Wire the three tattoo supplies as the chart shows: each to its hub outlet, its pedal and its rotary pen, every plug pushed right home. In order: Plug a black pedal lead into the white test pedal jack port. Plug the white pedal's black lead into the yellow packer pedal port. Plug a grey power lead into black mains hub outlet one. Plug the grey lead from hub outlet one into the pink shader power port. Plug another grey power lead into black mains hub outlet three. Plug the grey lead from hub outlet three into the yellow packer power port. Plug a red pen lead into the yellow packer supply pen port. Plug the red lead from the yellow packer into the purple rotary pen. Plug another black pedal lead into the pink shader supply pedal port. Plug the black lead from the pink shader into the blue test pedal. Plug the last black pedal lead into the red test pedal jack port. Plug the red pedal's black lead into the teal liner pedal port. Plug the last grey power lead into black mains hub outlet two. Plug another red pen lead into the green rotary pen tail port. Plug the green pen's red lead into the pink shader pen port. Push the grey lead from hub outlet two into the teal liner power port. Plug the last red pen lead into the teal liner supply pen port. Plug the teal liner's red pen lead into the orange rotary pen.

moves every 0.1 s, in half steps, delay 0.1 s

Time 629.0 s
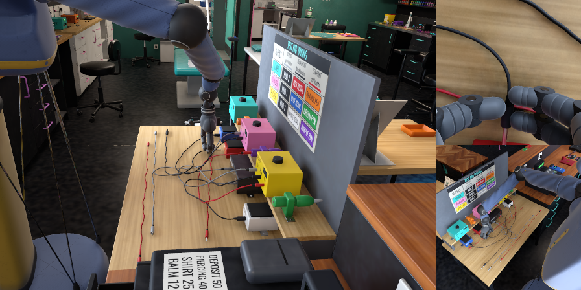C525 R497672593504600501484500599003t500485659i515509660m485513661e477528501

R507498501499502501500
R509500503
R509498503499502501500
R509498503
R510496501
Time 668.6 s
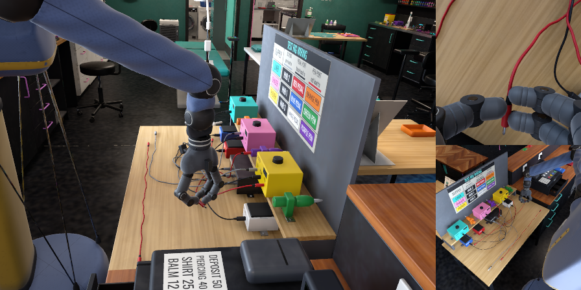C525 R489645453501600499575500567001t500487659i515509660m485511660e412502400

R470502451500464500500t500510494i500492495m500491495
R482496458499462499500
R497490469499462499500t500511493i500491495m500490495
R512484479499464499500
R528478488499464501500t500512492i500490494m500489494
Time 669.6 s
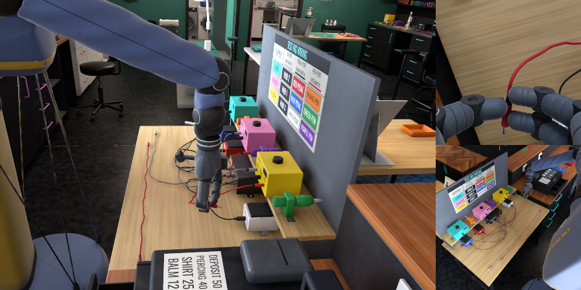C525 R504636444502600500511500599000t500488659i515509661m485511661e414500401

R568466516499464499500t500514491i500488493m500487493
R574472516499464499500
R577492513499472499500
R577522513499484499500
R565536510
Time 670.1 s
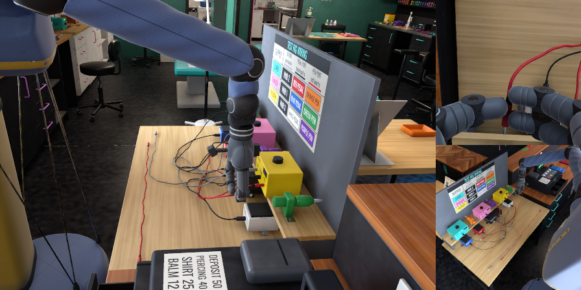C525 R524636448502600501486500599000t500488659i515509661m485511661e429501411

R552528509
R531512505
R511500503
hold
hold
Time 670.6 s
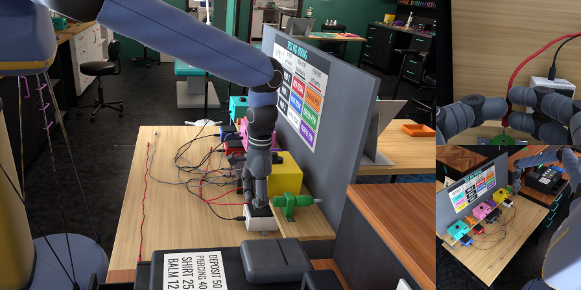C525 R531639449502600500487500599000t500488659i515509661m485511661e435504417

hold
hold
hold
hold
R496496501500498500500
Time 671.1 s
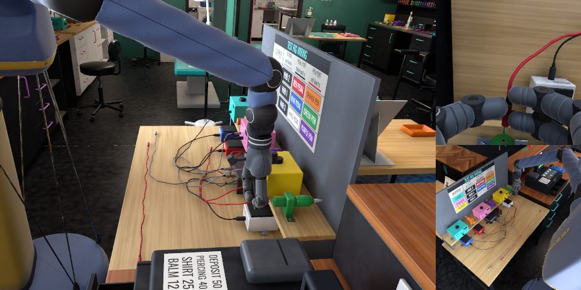C525 R531639449502600500487500599000t500488659i515509661m485511661e435504417

hold
hold
R500496500
R503496500500496503500
R504494501
R504494501500496503500
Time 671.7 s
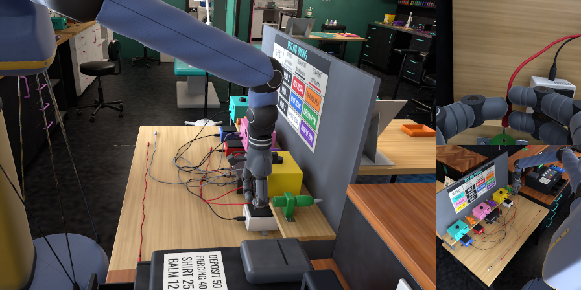C525 R531639448501600500484500599000t500488659i515509661m485511661e437504418

R506496500e523498519
R509496503e519502518
R510494504e517504517
R507496501
R509496503
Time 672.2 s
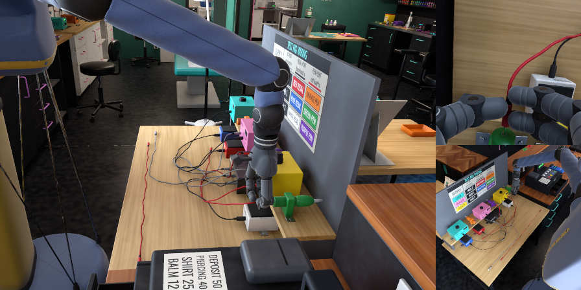C525 R534639449500600501483499599000t500488659i515509661m485511661e439503421

R509496503
R511494503
R513496504
R513496504
R516494504
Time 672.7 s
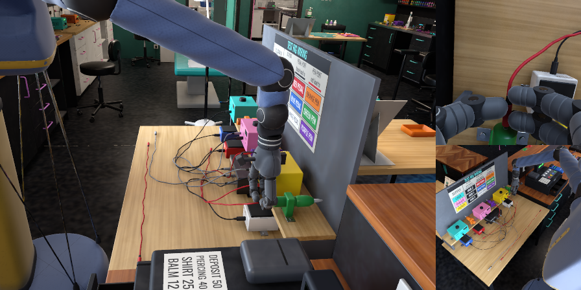C525 R536639449500600500483500599000t500488659i515509661m485511661e441504423

R517494505
R516496504
R516494504
R520494505
R499496501500500500500
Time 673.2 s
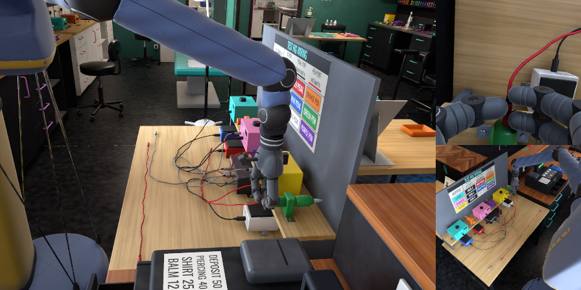C525 R537639449500600500483500599000t500488659i515509661m485511661e443504424

hold
hold
hold
hold
hold
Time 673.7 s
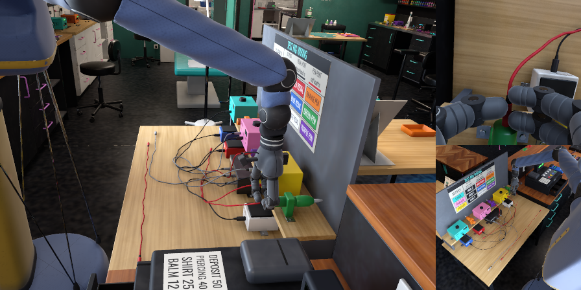C525 R537639449500600500483500599000t500488659i515509661m485511661e442504423

R500494503499500499500t500515490i500488492
R497494503t500511492i500492494m500490494
R496494501t500501497i500502497m500500497
Rt500492501i500510499m500508499
R493492502t500490501i500511499m500510499
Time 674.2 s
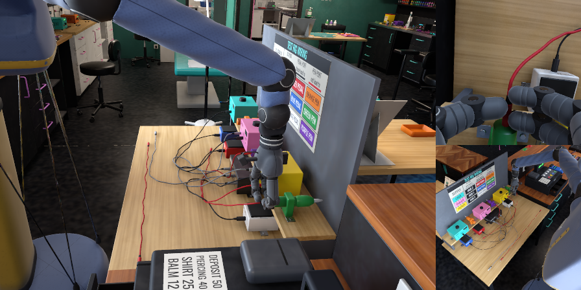C525 R537639449500600500483500599004t500486658i515512659m485513659e442504423

R493490502t500491501i500510501m500509501
R489476500t500496499i500504501m500504501
R480460503
R465448513500496500500
R454446530501490501500
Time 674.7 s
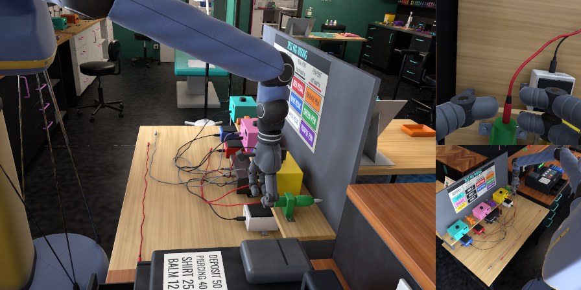C525 R534634449500600500483500599020t500478659i515521660m485521660e437501418

R459462563501482501500
R469486592500476500500e517498514
R478498609499474501500e534500531
R479500608499474501500e533500532
R476498608501472501500e533500532
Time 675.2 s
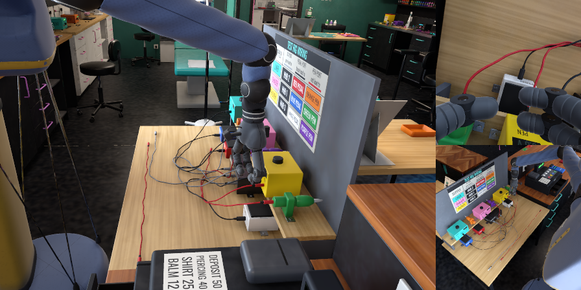C525 R526628470501600499464501593021t500477658i515521660m485521660e439499421

R476498605501472501500
R476498605501472501500
R475498606500474500500
R478496606500474500500
R479496608500472500500e542502549
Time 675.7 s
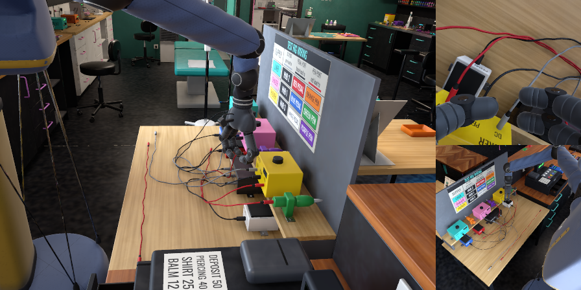C525 R520628498500600500442501582021t500478658i515521660m485521660e449500430

R478498606501472501500e543500553
R476498608501472501500e542502555
R478498606500474500500e540506556
R475498606500474500500e541506562
R476496605500472500500e542506566
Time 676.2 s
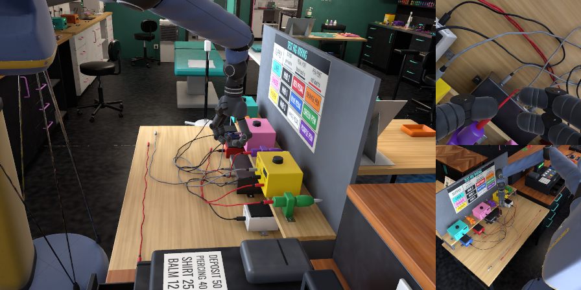C525 R515629527500600500423500564021t500478658i515521660m485521660e460500446

R479496608501472499500e541504567
R478502606500474500500e541510573
R478494606500474500500e538502573
R475498606500472500500e537506577
R476498605500472500500e532510576
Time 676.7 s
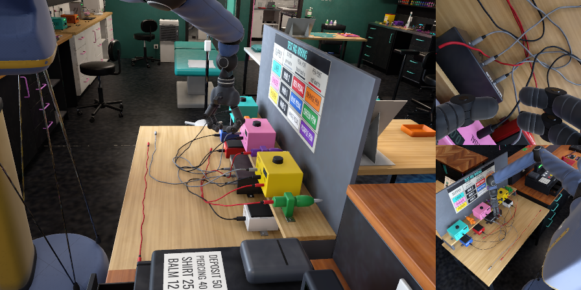C525 R508629558500600500408500540021t500478658i515521660m485521660e471500466

R478498606500472500500e531508580
R476504605500474500500e530510584
R478514604500474500500e527514587
R479526597501476499500e523522586
R482546585501478499500e517530578
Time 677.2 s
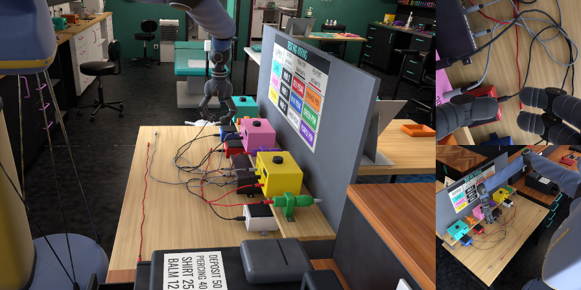C525 R503633585500600500401500517021t500478658i515521660m485521660e479503489

R484562571500480500500
R485574555500484500500
R488574544501488499500
R489562528501492499500
R492544520501494499500
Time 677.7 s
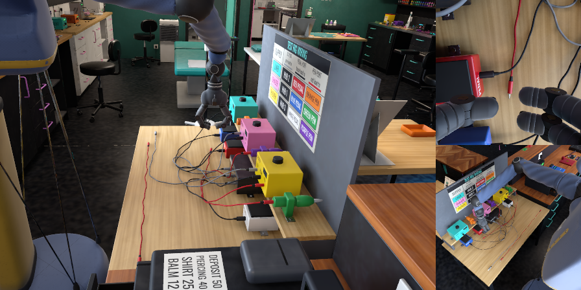C525 R500650599499600500400499503021t500478658i515521660m485521660e480514506

R495522511
hold
hold
hold
hold
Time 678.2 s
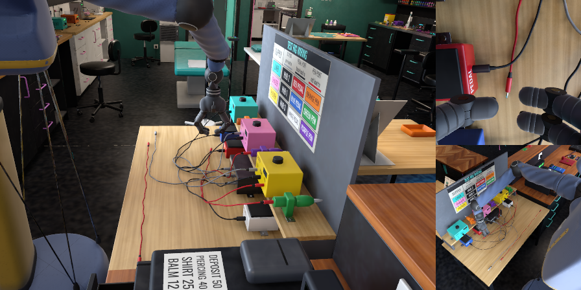C525 R499654601500600500400500501021t500478658i515521660m485521660e480516507

hold
R497498500
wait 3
R497512506501494499500t500501500i500499500m500499500
R496530513500486497500e499516518
R495548520500480494500t500501500e499522533
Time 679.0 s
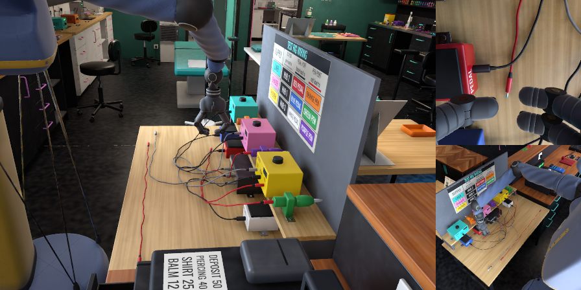C525 R499658602501600500400501496019t500478658i515520660m485520660e480518509

R495558526500476494500
R495560523500478494500
R495556517501482496500
R494544509
R494530500
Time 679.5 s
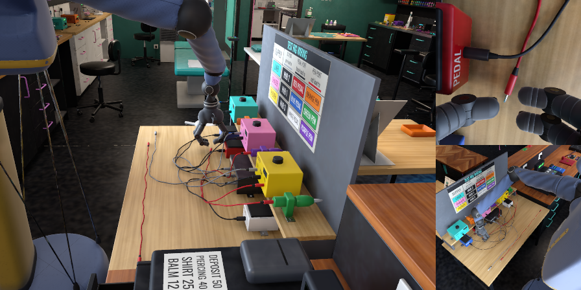C525 R499672607503600501402503480019t500479658i515520660m485520660e479526517

R489516495
R480506492
R483498486
R488496480
R494498477
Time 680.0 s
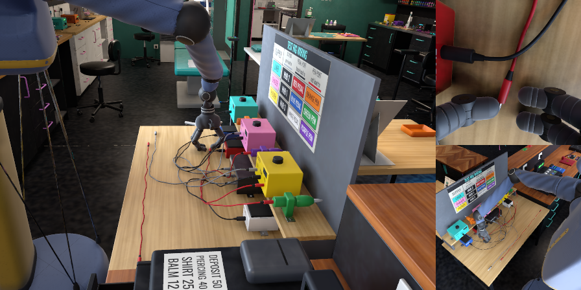C525 R496676603504600501402504480019t500479658i515520660m485520660e479527513

R495498476
R498498476
R498498479e500494483
R498498487
hold
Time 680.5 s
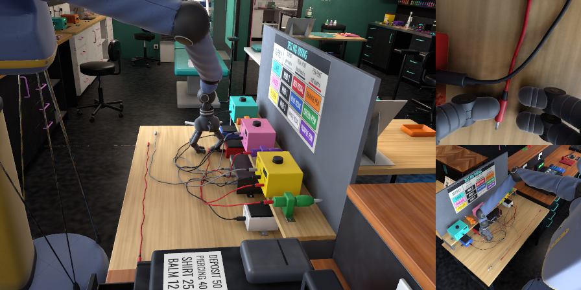C525 R495676598504600501402504480018t500479658i515520660m485520660e479526509

hold
hold
Rt500505500i500495500m500495500
hold
Ri500495500m500495500
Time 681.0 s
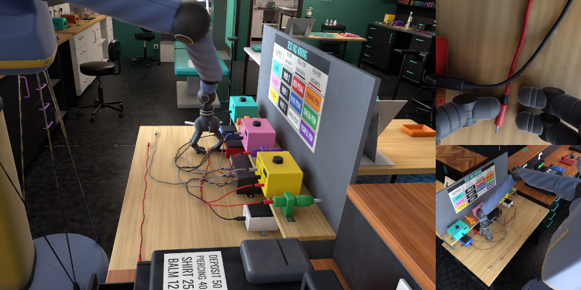C525 R496676598504600501402504480010t500483658i515516660m485516660e478526509

Rt500503500i500495500m500495500
Rt500503500i500495500m500495500
Rt500503500i500494500m500495500
Rt500504500i500494500m500495500
Rt500499500i500494500m500495500
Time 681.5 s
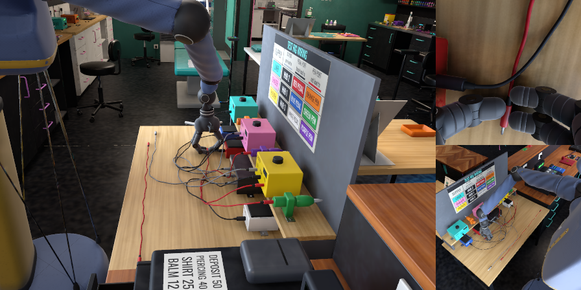C525 R495676598504600501402504480001t500486659i515509661m485510661e478526509

Rt500502498i500497498m500497498
Rt500504497i500496497m500496497
R497492500m500497498
R496482501t500506498
R494468500500504500500i500496498m500496498
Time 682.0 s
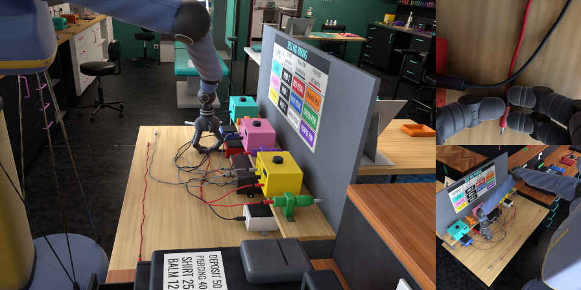C525 R495674598504600501402504480001t500485659i515508660m485509660e479525508

R490456499499514501500t500506497
R486448495500524503500
R484444490501532504500t500507496i500495497m500494497
R481444482500536506500
R481450473500538506500
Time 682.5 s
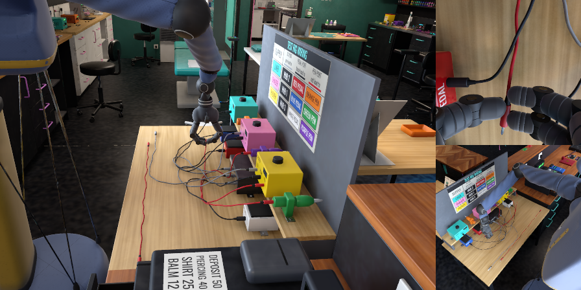C525 R492661595502600501400502503000t500486659i515508661m485509661e479521501

R482456466500538506500t500508495i500494496m500493496e495484456
R482462458500538506500
R482462455501536504500
R482462452501536504500t500510495i500493496m500492496
R485462452503536506500
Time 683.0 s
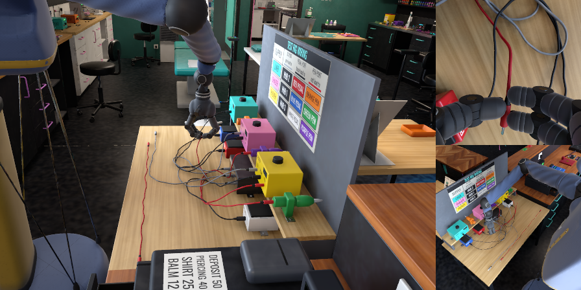C525 R488650582499600503409497540000t500486659i515508661m485509661e476517485

R488464455503538506500t500510494i500492495m500491495
R492466453501538504500t500511493i500491495
R496466455501536504500
R504468456504536504500t500512492i500490494m500490494e479486444
R511470457504536504500
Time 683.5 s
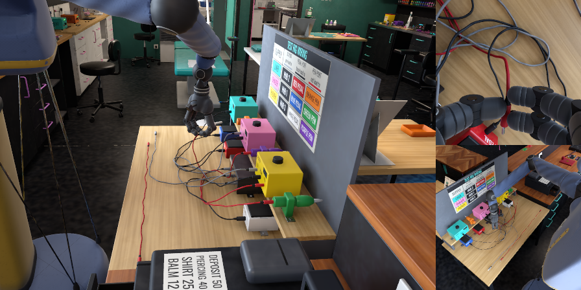C525 R488642570497600507428493569000t500486659i515508661m485510661e471514468

R516470457503538503500
R521472459503538503500t500513492i500489494m500488494
R528472460504536504500
R533474460506536503500t500514491i500489493m500488493
R536474460504536501500
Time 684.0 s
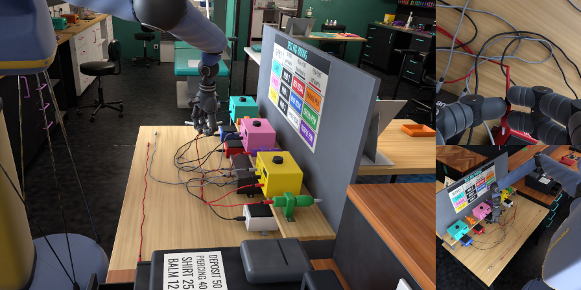C525 R495635559497599512456488589000t500486659i515508661m485509661e464511454

R536476460504538501500t500515490i500488492m500487492
R543480464504536501500e483490469
R552492464503536500500
R560512475503528500500
R562540491503516500500
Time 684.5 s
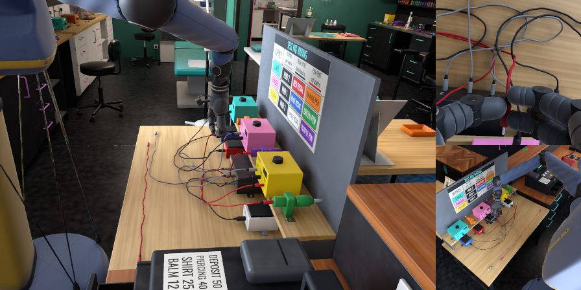C525 R508634550500599515483485597000t500486659i515508661m485509661e460510448

R559546502
R550534506
R531516505
R511502503
hold
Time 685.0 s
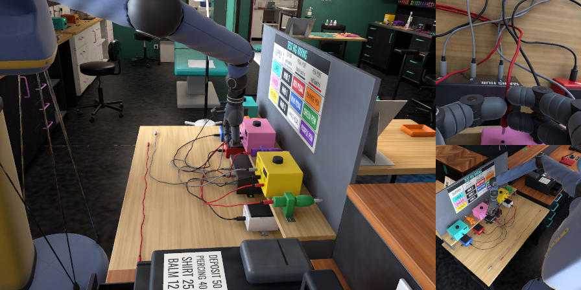C525 R519642551500599516486484598000t500486659i515507661m485509661e463515453

hold
hold
R497498503499500499500
hold
hold
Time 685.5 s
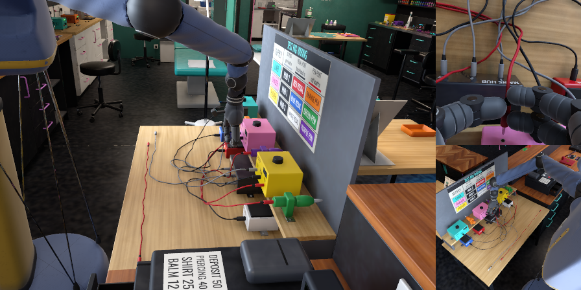C525 R519642551501599516486485598000t500486659i515507661m485509661e463515453

hold
R500496500
R503496500500498500500
R504496501499496501500
R504496504499494501500
R504496504
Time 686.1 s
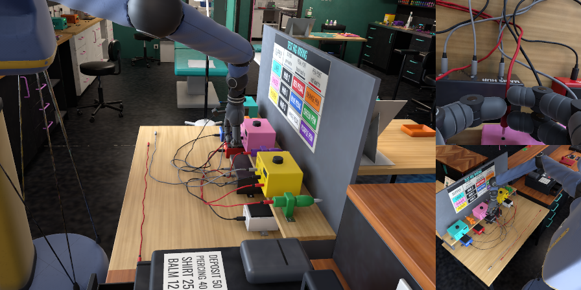C525 R520642551500599515484485598000t500486659i515507661m485509661e464514455

R507496501
R510496501
R509496503
R509496503
R510496504
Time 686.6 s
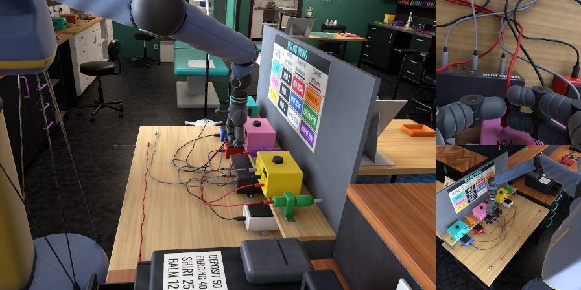C525 R523642551500599515483485597000t500486659i515507661m485509661e465515456

R513496504
R513496504e509496514
R514494505
R517494505
R517494503
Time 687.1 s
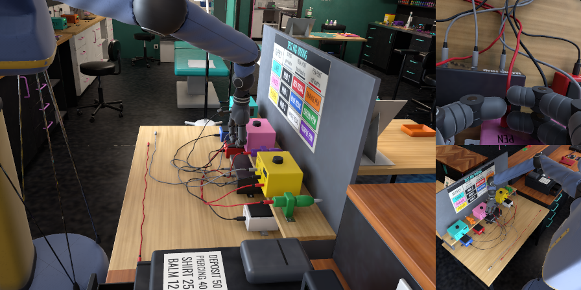C525 R525642551500599515483485597000t500486659i515508661m485509661e466514458

R516494504
R518494504
R499496501500500500500
hold
R499496501500500500500
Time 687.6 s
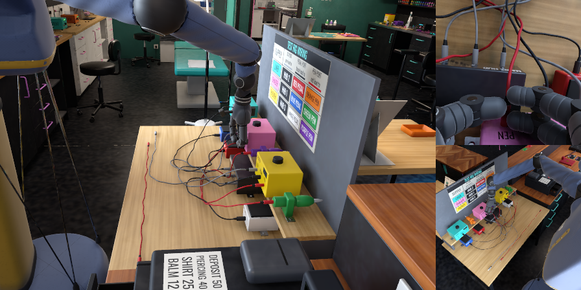C525 R525642551499599515483485597000t500486659i515508661m485509661e466514459

hold
hold
hold
R499494501t500515491i500489493m500488493
R497494503t500509493i500495495m500494495
R496496501t500498498i500506498m500504498
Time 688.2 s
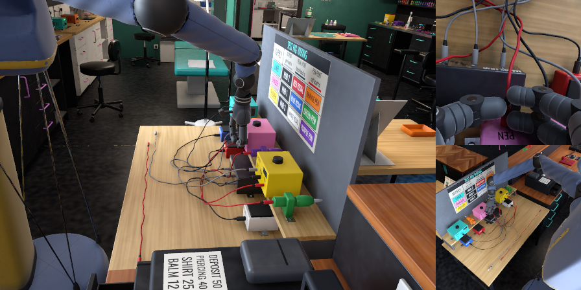C525 R525642551499599515483485597000t500486659i515508661m485509661e466514458

Rt500492501i500510499m500510499
R493494502t500491501i500512500m500511500
R492490500t500493500
R486476500t500498499
R479458502m500501500
